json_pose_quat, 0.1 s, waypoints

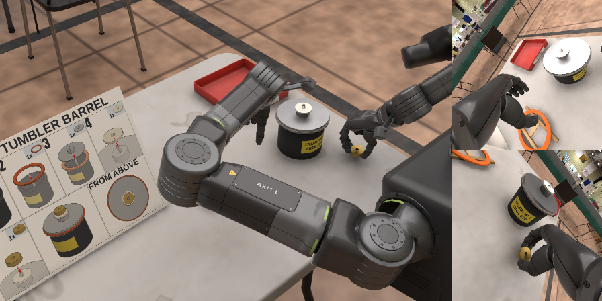R 419 -211 26, 3 -6 -100, 98 17 2, 27, tips 15 24 124, 23 65 125, 6 66 125, -10 43 56, -22 42 51. L 541 32 149, -2 3 -100, -87 50 3, 60, tips 15 -9 125, 21 -84 125, 4 -85 125, -13 -85 122, -27 -87 109. Base. Camera -256 828 1062, 56 -50 -66, -66 -75 1
{"right": {"position": [0.419, -0.211, 0.026], "rotation": [0.028, 0.643, 0.765, -0.013], "gripper": 0.027, "thumb": [0.015, 0.024, 0.124], "index": [0.023, 0.065, 0.125], "middle": [0.006, 0.066, 0.125], "ring": [-0.010, 0.043, 0.056], "little": [-0.022, 0.042, 0.051]}, "left": {"position": [0.541, 0.032, 0.149], "rotation": [0.003, 0.502, -0.865, -0.017], "gripper": 0.060, "thumb": [0.015, -0.009, 0.125], "index": [0.021, -0.084, 0.125], "middle": [0.004, -0.085, 0.125], "ring": [-0.013, -0.085, 0.122], "little": [-0.027, -0.087, 0.109]}, "base": [0.000, 0.000, 0.000]}

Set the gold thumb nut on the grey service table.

{"right": {"position": [0.417, -0.211, 0.018], "rotation": [0.018, 0.643, 0.765, -0.011], "gripper": 0.012, "thumb": [0.016, 0.038, 0.121], "index": [0.022, 0.059, 0.123], "middle": [0.006, 0.058, 0.122]}}
